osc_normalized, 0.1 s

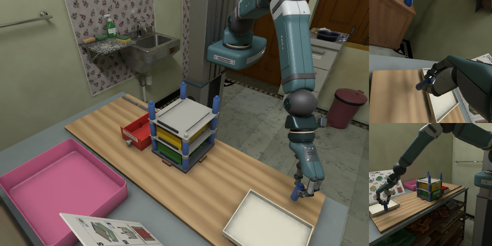R 548 -483 956, 1 -1 -100, 70 -72 1, 13, tips 15 33 124, 24 60 125, 5 62 125. Base. Camera 519 -990 1486, -48 62 -63, 78 62 2

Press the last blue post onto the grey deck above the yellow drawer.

[-0.126, -0.036, 0.062, -0.004, -0.001, -0.049, 1.00, 0.006, 0.007, -0.004, 0.000, 0.000, 0.000, 0.000, 0.000, 0.000, 0.000, 0.000, 0.000]
